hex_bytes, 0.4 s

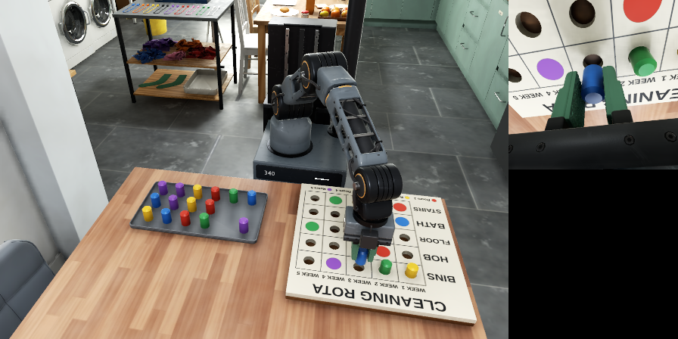R 228 658 595, 0 100 0, 98 0 -18, 23. Base. Camera 1665, -1 59 81, 100 1 0

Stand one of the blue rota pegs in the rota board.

8017F391B800800800FFF800800800
